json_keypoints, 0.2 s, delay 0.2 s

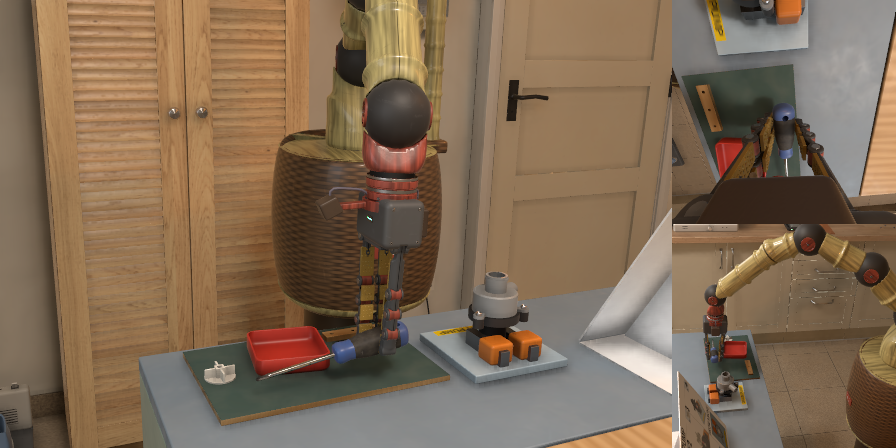R 714 -226 72, 2 -5 -100, 100 4 2, 32. Base. Camera 1520 -568 445, -91 32 -26, 32 95 2
{"arm": {"points": [710.6, -220.4, 191.4, 687.4, -227.1, 71.0, 739.7, -225.2, 72.2]}, "base": [0.0, 0.0, 0.000]}

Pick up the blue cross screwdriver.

{"arm": {"points": [703.9, -298.8, 250.4, 695.4, -241.7, 142.6, 741.7, -247.7, 145.9]}, "base": [0.2, -0.1, 0.000]}
